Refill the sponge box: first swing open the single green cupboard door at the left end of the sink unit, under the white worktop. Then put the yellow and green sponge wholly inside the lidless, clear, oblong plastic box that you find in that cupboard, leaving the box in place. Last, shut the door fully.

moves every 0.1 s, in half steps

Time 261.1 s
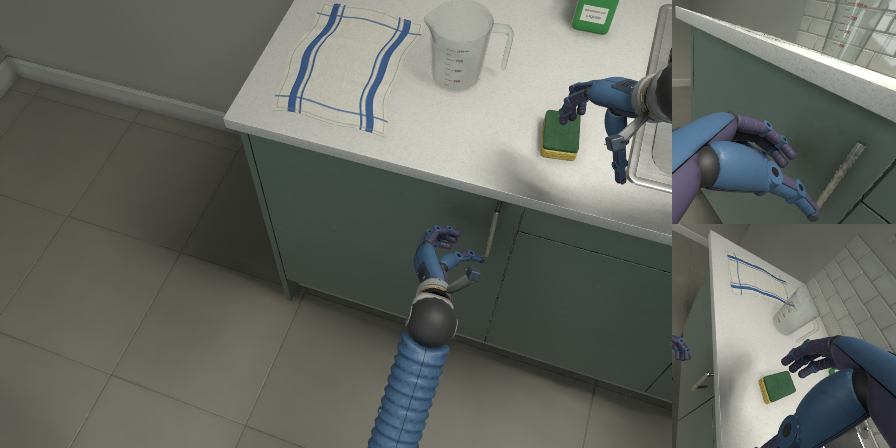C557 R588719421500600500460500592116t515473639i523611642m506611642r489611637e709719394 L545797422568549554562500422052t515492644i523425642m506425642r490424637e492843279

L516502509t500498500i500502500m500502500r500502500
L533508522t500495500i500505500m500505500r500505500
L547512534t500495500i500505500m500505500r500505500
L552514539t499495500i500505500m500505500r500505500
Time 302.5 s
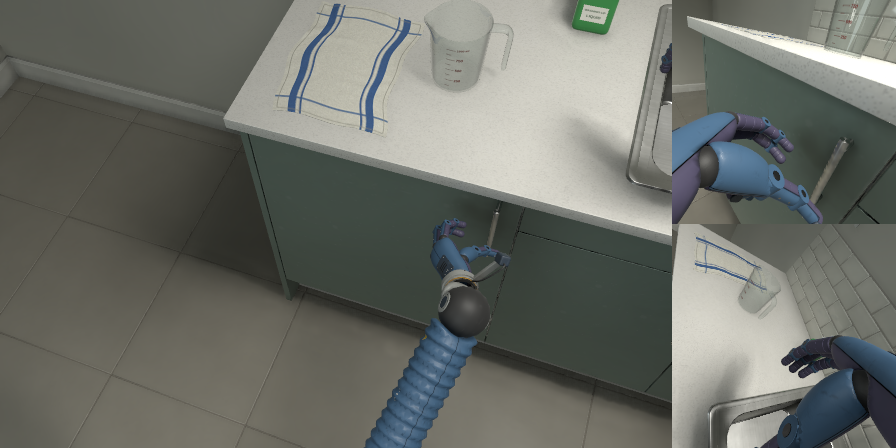C557 R626704432500600500460500592116t515473639i523611642m506611642r489611637e736720389 L550796424558557558571500429068t515499643i524415643m506418642r491469571e483828283

L455484455
L465488466
L480492477
L492494489
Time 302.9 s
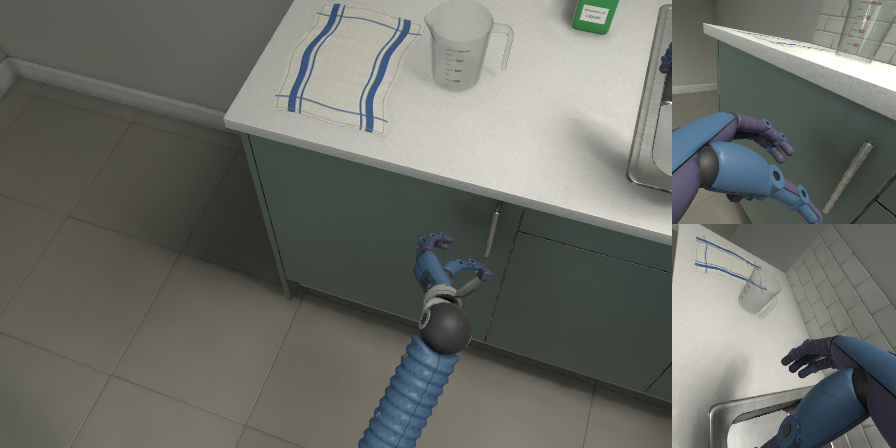C557 R626704432500600500460500592116t515473639i523611642m506611642r489611637e735720389 L543794416558557558570500429066t515499643i524419643m506418642r491469571e478826275

L499496496
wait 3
L500498498
hold
hold
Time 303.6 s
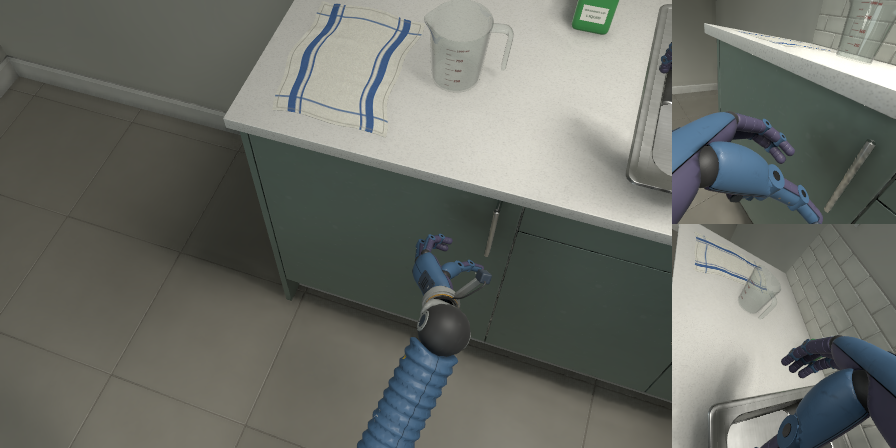C557 R626704432500600500460500592116t515473639i523611642m506611642r489611637e735720389 L542795416558558558570500429066t515499643i524419643m506418642r491469571e478826274

L500496498
hold
hold
hold
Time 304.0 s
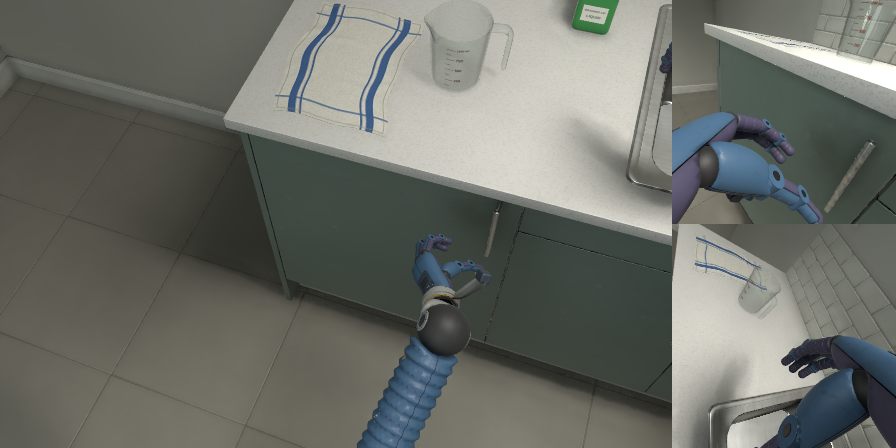C557 R626704432500600500460500592116t515473639i523611642m506611642r489611637e736720389 L542794416558557558570500429066t515499643i524419643m506418642r491469571e477826274

hold
hold
hold
hold
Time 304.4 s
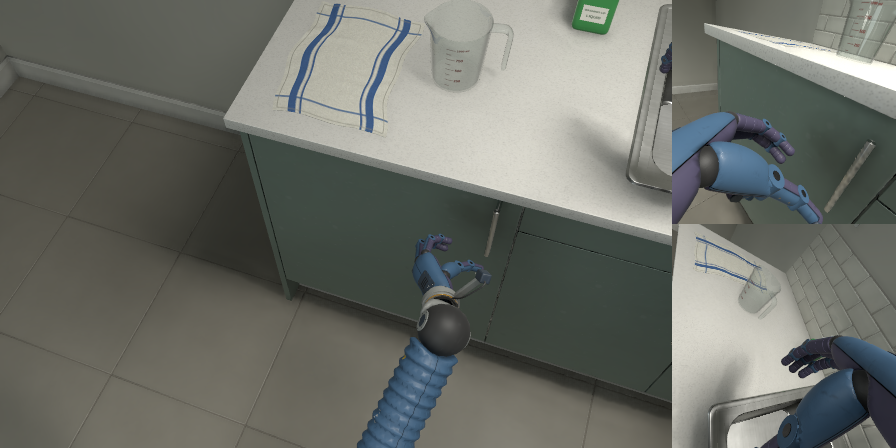C557 R626704432500600500460500592116t515473639i523611642m506611642r489611637e736720389 L542794416558558558570500429066t515499643i524419643m506418642r491469571e478826274

done
